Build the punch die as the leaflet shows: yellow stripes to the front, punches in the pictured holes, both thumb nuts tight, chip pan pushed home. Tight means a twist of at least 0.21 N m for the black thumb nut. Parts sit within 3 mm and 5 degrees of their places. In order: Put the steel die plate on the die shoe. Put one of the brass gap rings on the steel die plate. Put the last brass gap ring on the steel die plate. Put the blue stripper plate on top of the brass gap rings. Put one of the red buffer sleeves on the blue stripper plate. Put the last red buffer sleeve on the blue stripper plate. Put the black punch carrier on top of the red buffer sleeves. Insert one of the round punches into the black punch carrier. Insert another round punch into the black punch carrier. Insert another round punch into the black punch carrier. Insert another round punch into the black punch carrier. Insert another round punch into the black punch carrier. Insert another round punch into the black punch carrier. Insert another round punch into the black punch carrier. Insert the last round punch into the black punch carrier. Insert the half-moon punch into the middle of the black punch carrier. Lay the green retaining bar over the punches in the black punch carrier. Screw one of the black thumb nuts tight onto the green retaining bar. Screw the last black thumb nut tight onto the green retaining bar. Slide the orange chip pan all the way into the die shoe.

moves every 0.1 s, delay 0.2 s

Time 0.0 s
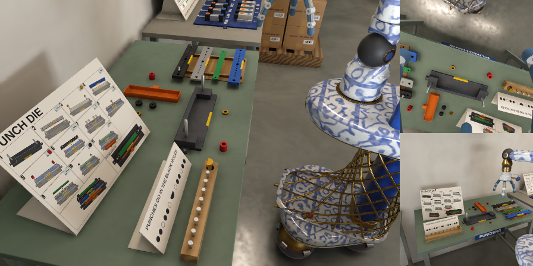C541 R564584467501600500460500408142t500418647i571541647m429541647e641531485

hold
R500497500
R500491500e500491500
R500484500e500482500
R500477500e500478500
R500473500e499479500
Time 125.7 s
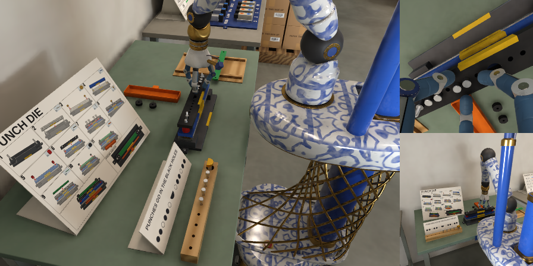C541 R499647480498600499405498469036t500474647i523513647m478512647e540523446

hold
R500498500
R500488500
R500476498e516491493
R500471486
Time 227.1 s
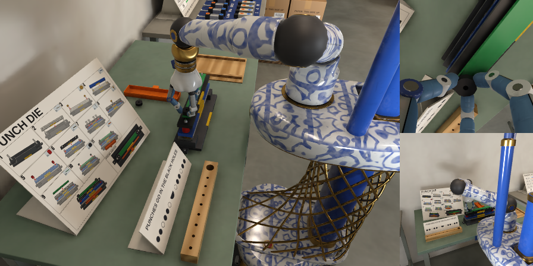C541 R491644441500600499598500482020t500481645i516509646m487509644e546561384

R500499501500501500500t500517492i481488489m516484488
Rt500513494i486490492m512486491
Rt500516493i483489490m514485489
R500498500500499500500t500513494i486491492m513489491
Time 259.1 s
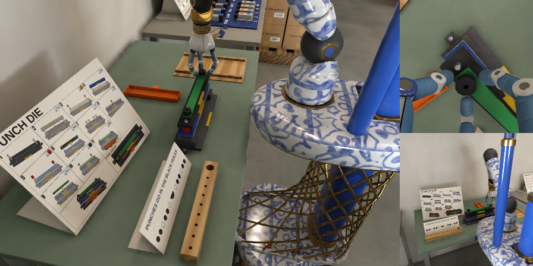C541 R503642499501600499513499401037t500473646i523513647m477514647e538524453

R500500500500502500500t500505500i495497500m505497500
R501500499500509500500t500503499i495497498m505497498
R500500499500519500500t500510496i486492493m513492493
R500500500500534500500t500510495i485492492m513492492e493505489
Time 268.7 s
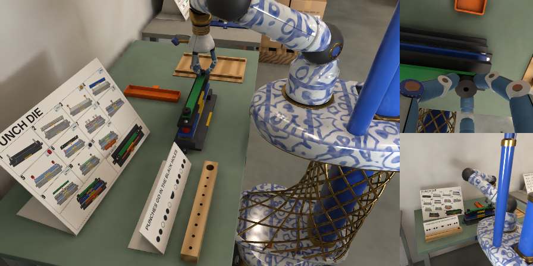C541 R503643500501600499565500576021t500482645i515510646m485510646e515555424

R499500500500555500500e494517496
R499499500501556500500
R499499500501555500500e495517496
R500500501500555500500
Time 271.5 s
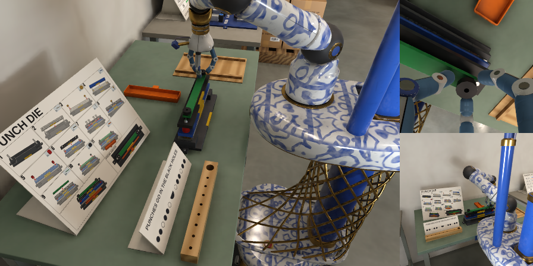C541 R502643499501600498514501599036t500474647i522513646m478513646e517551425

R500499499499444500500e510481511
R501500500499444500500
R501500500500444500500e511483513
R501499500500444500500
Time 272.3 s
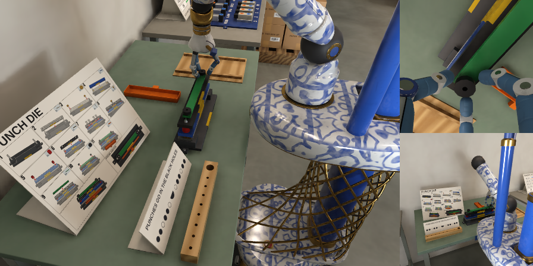C541 R503643499500600498400500499037t500474647i523513646m477513646e526535437

R501499500499445500500e512488517
R500500501499444500500
R500500501500443500500
R500500500500446500500e510491515
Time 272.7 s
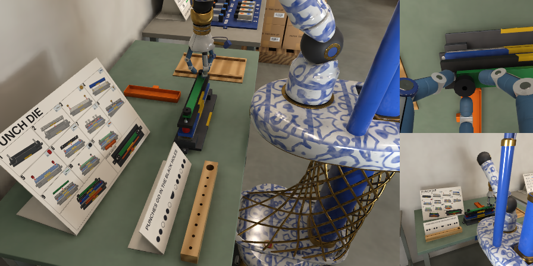C541 R503643499500600498436499424037t500474647i523513646m477513646e532529444

R501500500500456500500
R500500500500470500500
R500499500500484501500
R500499500500495500500
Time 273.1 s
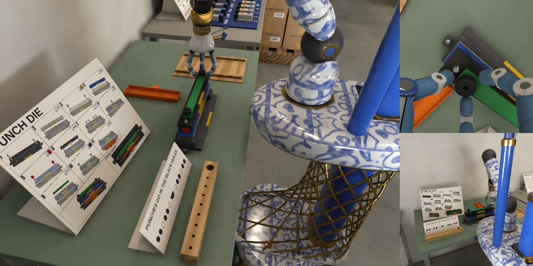C541 R503643499501600499503499400037t500474647i523513646m477513646e536525451

R500500500
hold
hold
hold
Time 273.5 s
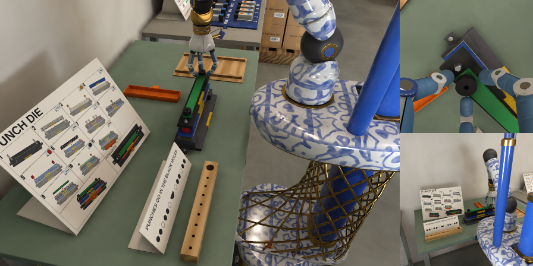C541 R503643499501600499512499401037t500474647i523513646m477513646e537524453

Rt500505500i496498500m504498500
R501501500500501500500i491495500m509495500
Rt500505500
R500500500500502500500t500505500i496498500m504498500
R500500500500509500500t500503500e497502496
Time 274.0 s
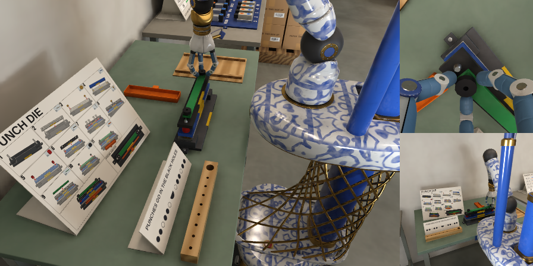C541 R503643499501600499511499401027t500478647i518511646m482511647e537524453

R500500500500518500500t500511495i487492493m513492493
R500500500500534500500t500519490i475486484m524485484e493506489
R500500500500548500500t500519490i475487484m524485484
R499500500501554500500
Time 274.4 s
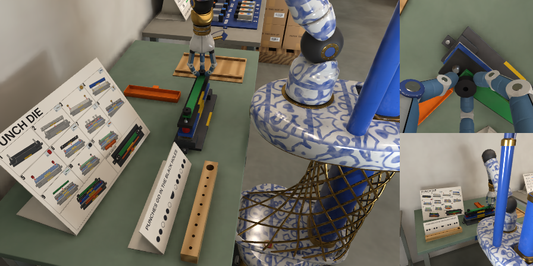C541 R503643499501600499490499400022t500481647i517508646m484510646e536525451

R499500500501554500500t500519490i474489484m524484483e488510482
R500499499500554500500t500518490
R499499499500555500500i475490484e487513482
R499499500500554500500i476490485m524485484
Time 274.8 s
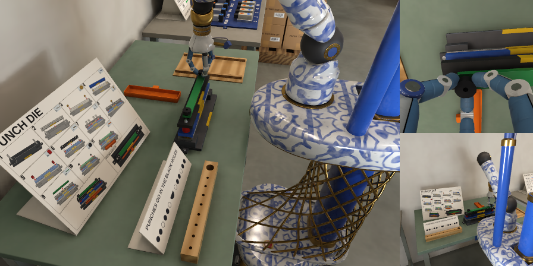C541 R503644499500600499421500439020t500481646i516507646m485510646e532529445

R499499500501555500500e487516482
R500499500501555500500t500519490i475490485m525484483
R499499500500555500500i474490484e488518484
R499499500500554500500m526484482
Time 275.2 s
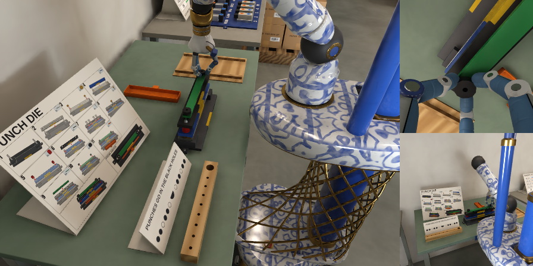C541 R503644499500600499402501518020t500481646i515507646m484510646e526535437

R499499500500555500500e489519486
R500499500500555500500m525485483
R499499500501555500500
R499499500501555500500e490519488
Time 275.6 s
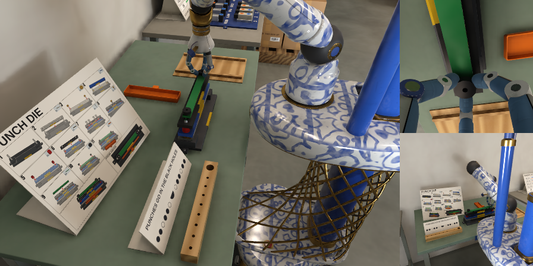C541 R503644499500600498447502585020t500481646i514508645m484509646e521543431

R499499500500552500500i476490485m526485483
R499499499500539500500
R500499499500524500500e497509495
R500499499500511500500
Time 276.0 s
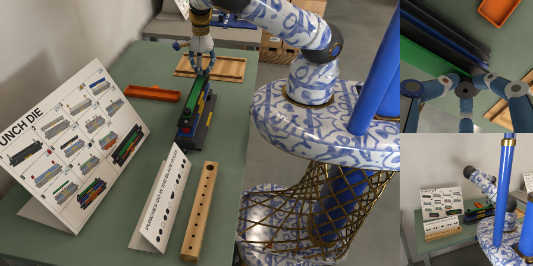C541 R502644500501600498523501597020t500482646i514509645m483510646e517551426

hold
hold
R499499500500509500500t500516491
R499499500500520500500
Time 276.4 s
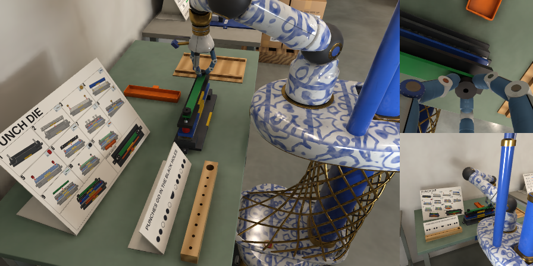C541 R502644499501600499538501593020t500482645i514509646m483510646e516554425

R499499500500528500500
R499499500500533500500e495511496
R499499500501535500500
R499499500501536500500t500517491i474490484m526483482
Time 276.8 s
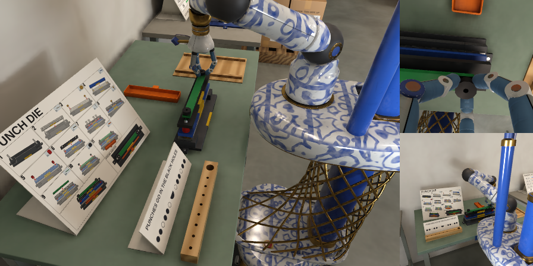C541 R502644500501600498566501575020t500483645i514509646m483511646e515556424

R500499500500536501500e497509496
R500499500500535501500i472491483m526480480
R499499500500527500500
R499499500500518500500m523477481
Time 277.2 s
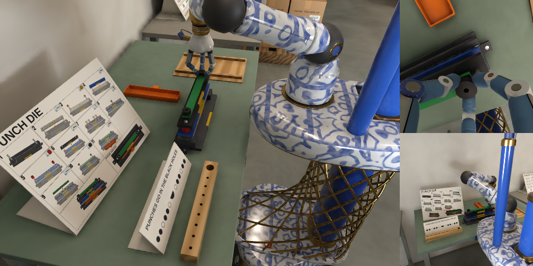C541 R503644500500600499595500531020t500483645i516508646m486513646e513561422

R499499500500510500500i471492483m521476482
hold
hold
R499499500500514500500i471493483m520475482e498507498
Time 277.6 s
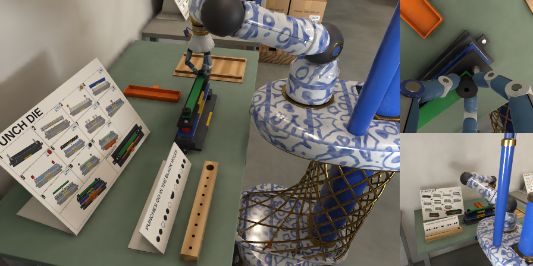C541 R503644500501600498600500508020t500483645i516508646m488514646e512562422

R500499501501529500500
R500499501501534500500
R500499500500532500500i471494483m519474482
R500499501500520500500
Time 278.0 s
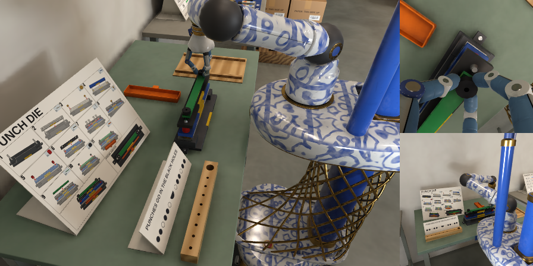C541 R503644500501600499598499481020t500483645i516508646m488514645e512565421

R499499501500508500500i471495483m517473483
Re499502499
Rm516471483
hold
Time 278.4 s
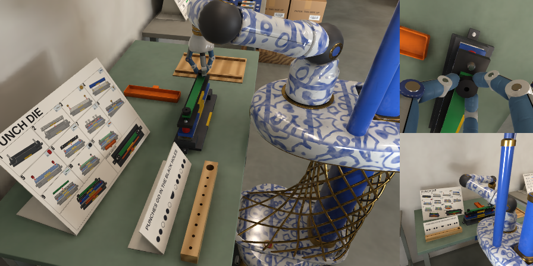C541 R503644500501600498591499458020t500482646i516508646m489514645e511567421

R500499501500500500500t500514493i478493488m514478487
R500499501500499500500t500505498i492499497m505493497
R500499501500498500500t500499500i500501500m500501500
R500500501500498500500t500499500i501501500m499501500
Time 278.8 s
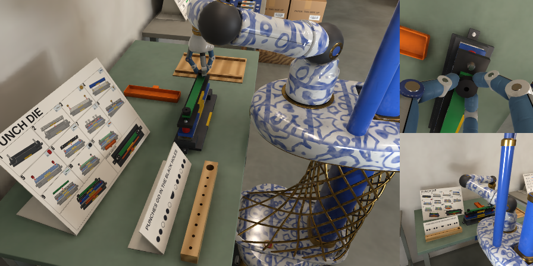C541 R503644500501600499591499459020t500482646i516508646m489514645e511567421

R500500501t500498500i501501500m498500500
Rt500498500m498499500
Rt500494500i505503500m493500500
Rt500488501i509506500m486503500
R500497500t500486501i512508500m480503500
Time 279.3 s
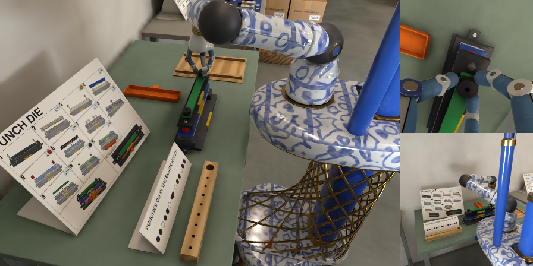C541 R503644500501600499592499461026t500479646i519510647m487518646e511567421

R500486500i509506500m486501500
R500475500500498500500t500495500m493500500e505489499
R497469501500490500500m499499500e506485501
R493470503499480500500e506483504
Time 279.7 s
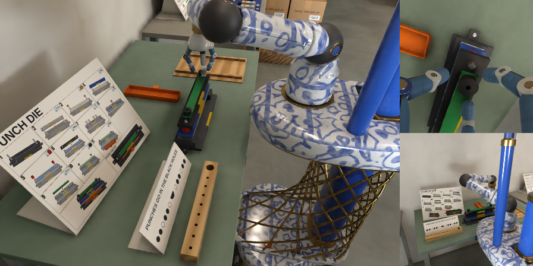C541 R502641500501600499592499461053t500466647i529516647m470519646e512565421

R490485504499471500500e504485508
R489500505499465500500e501490510
R487507505499463501500e499493511
R487508505499462501500e499493512
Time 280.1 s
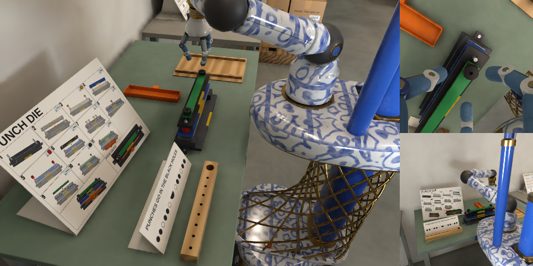C541 R500630501500600498599499488056t500464647i531518647m469518646e514559422

R488508505499462501500e499494512
R488508505499462501500
R487508505499463501500
R487508505499463502500
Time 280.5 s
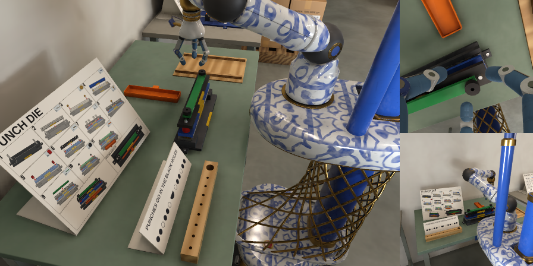C541 R494634503500600497590501544056t500464647i531518647m469518646e513556427

R487508505499462502500e499496512
R488508505500462502500e498499511
R488508505500463502500e498498512
R488507505499463502500e499497513
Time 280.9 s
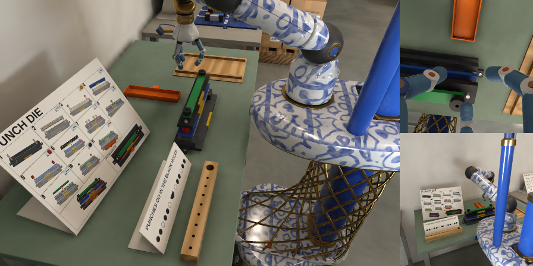C541 R488637505500600496551503586056t500464647i531518647m469518646e513553433

R487507505499462502500e499498514
R487508505500462502500e499499513
R488508505500463502500e498499513
R488508505499463502500e498499514
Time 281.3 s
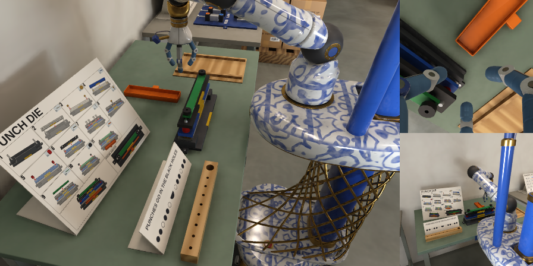C541 R483641507500600495496505600056t500464647i531518647m469518646e512553439

R487508505499462502500e498500514
R488508505500462502500e499501514
R488508505500462503500e499501514
R488508505499462503500e499502514
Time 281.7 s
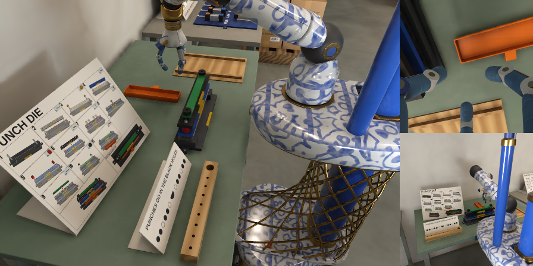C541 R477644509500600494442504581056t500464647i531518647m469518646e511553445

R488508505500463502500
R487507505500463503500
R487507505500463503500
R488508505500463503500e498504514
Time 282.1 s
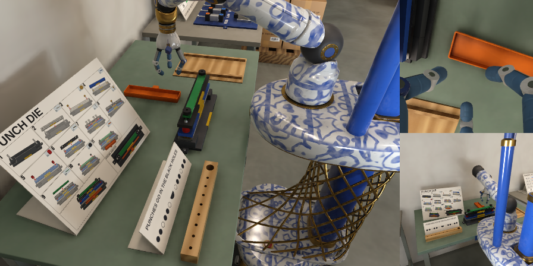C541 R472648512499600494407502536056t500464647i531518647m469518646e510554451

R488508504500462503500e497506513
R487508504500462503500e498506514
R488508505500462503500e498507515
R488507506500463503500e499507515
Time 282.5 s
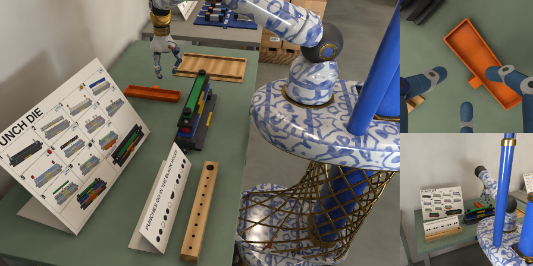C541 R466651514499600493402497480056t500464647i531518647m469518646e510556458

R488507505500463503500e499507515
R487508505500462503500e499508515
R487509505500463504500e499509515
R489510505500465504500e499509514
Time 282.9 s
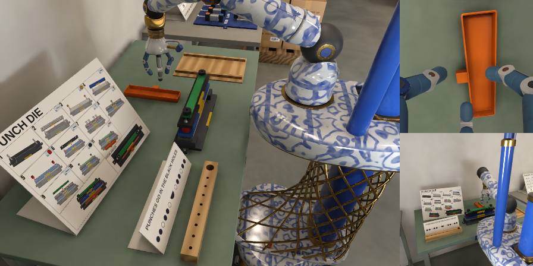C541 R461655516499600492429493430056t500464647i531518647m469518646e509559464

R492516503500475503500e497512511
R495520501500486502500
R498514501500494501500
R500505500
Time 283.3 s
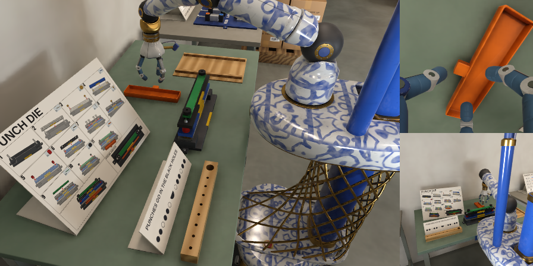C541 R456660518498600491472491404056t500464647i531518647m469518646e508564470

hold
hold
R500503500
R500508499
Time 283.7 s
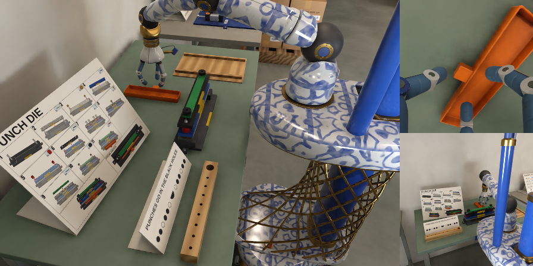C541 R455664518498600491477491403056t500464647i531518647m469518646e508566471

R500512499
R500514499
R500512499
R500509499
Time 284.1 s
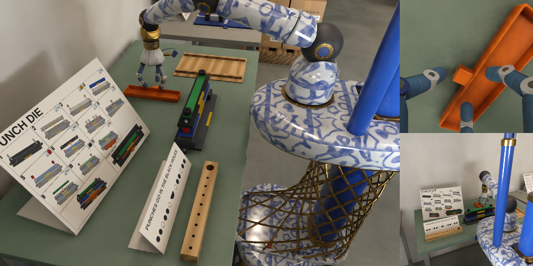C541 R455667518498600491477491403056t500464647i531518647m469518646e507568472

hold
hold
hold
Rt500516500i490495500m510494500
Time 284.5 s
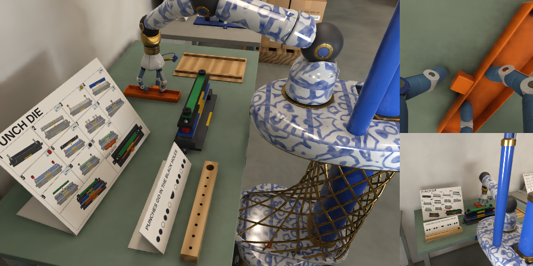C541 R455671517498600491477491403056t500464647i531518647m469518646e506570472

hold
Rt500516500
Rt500509499m504497500
Rt500513498i495495499m505495500
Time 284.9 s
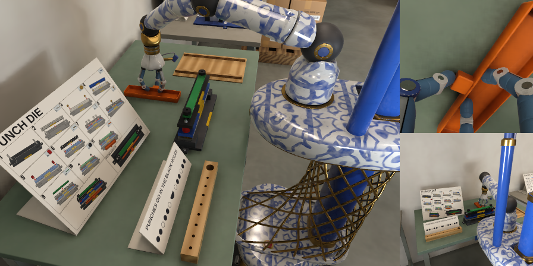C541 R455671517498600491477491403037t500476647i524515647m476515647e506570472

Rt500517495i493492498m507493499
Rt500520493i491489497m509490498
Rt500522490i490486495m510487496
Rt500523487i489483493m511483493
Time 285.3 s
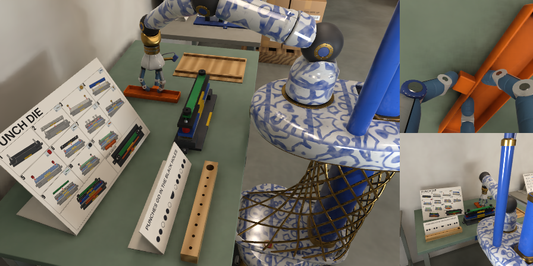C541 R455671517498600491477491403035t500480649i523516648m477516648e507570472

Rt500523486i489480492m510481493
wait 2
R501497500
R501492500
R500487500
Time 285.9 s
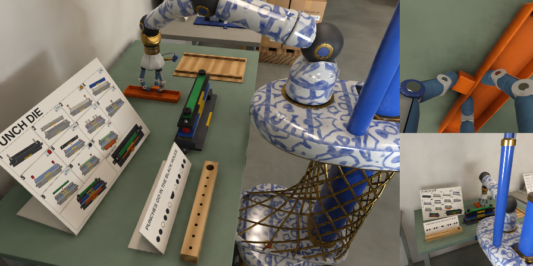C541 R455671517498600491477491403033t500479648i523514648m478515648e506570472

R500481500
R500471500
R500461500e506481493
R500454500e507480493
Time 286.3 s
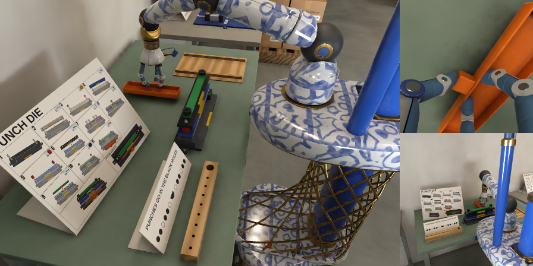C541 R455664517498600491477491403033t500479648i523514647m478515648e507567471

R499452500
R500452501
R500454500
R500463499
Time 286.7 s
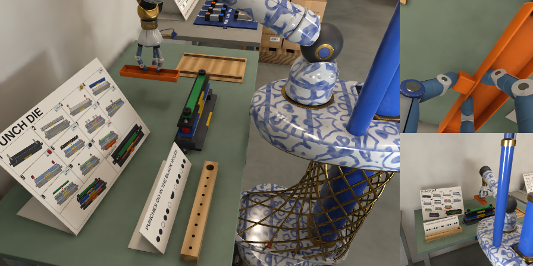C541 R455644517497600491477491403033t500479648i523514647m478515648e511557469

R500474500
R500486501
hold
hold
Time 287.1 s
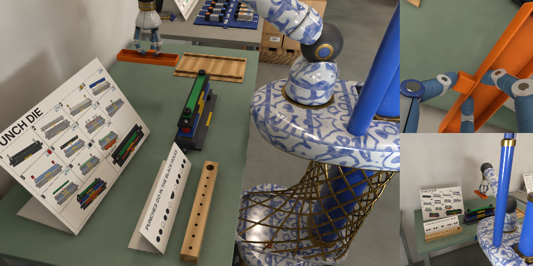C541 R455630517498600491477491403033t500479648i523514647m478515648e514551469

hold
R500499500
B494504500
B483509500
B472514500
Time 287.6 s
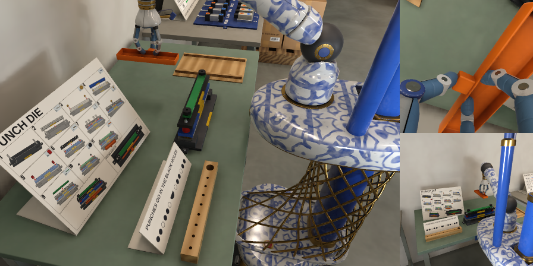C541 R455630517498600491477491403033t500479648i523514647m478515648e515550469

B463517500
B459520500
B459520500
B462519500
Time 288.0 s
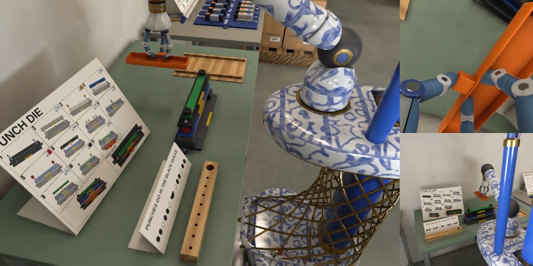C541 R467630508498600491477491403033t500479648i523514647m478515648e525551461

B468516500
B477511500
hold
hold
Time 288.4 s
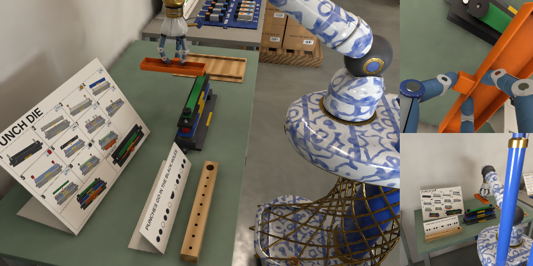C541 R481629497498600491477491403033t500479648i523514647m478515648e539550450

hold
hold
R501499499
hold
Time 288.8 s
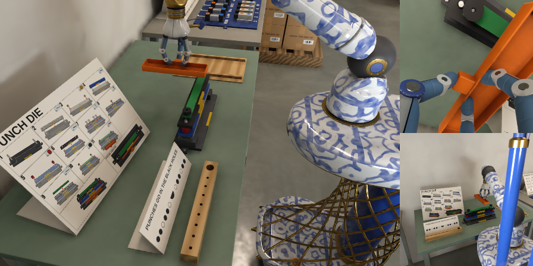C541 R481630497498600491477491403033t500479648i523514647m478515648e541551448

hold
hold
R506499495500506500500
R513499490500514500500
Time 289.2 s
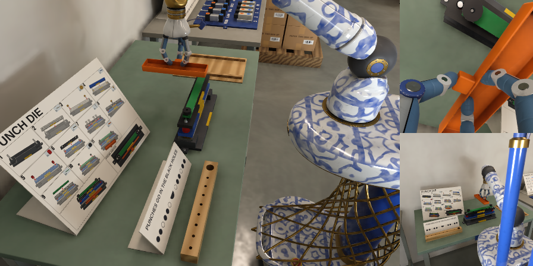C541 R482630496498600491477491403033t500479648i523514647m478515648e541551448

R519499486501520499500
R522499484501523499500
R523499482501525499500
R524498481501525499500e512483473
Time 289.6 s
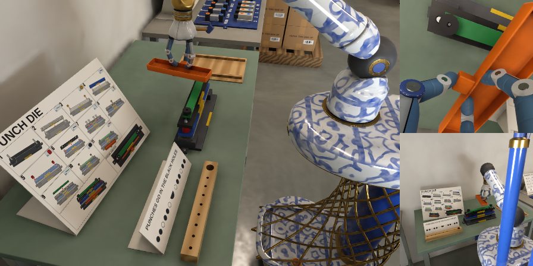C541 R488630492496600492455491411033t500479648i523514647m478515648e543545443

R524498481500525499500
R524499481500525499500
R524499482500525499500
R523499482500525500500
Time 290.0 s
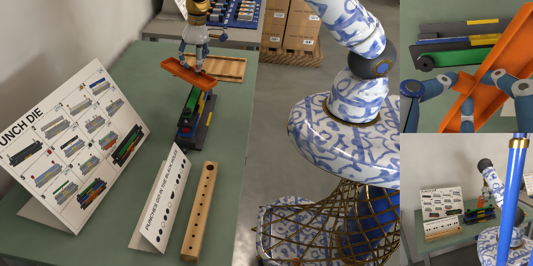C541 R498630484494600495425492434033t500479648i523514647m478515648e550536432

R523499482500526500500e515488477
R524499482500526500500e515490477
R524499481500525500500
R523501482499524500500
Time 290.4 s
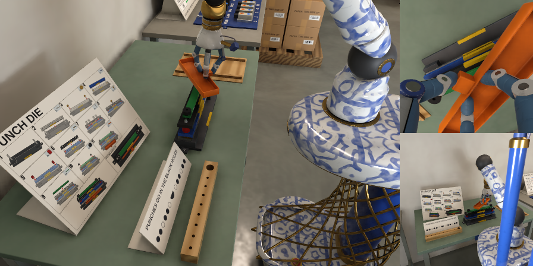C541 R509630476493600498405492468033t500479648i523514647m478515648e557530422

R522509483499523500500
R520518485500521500500
R515527488500516500500e496506489
R509532493500510500500e487510496
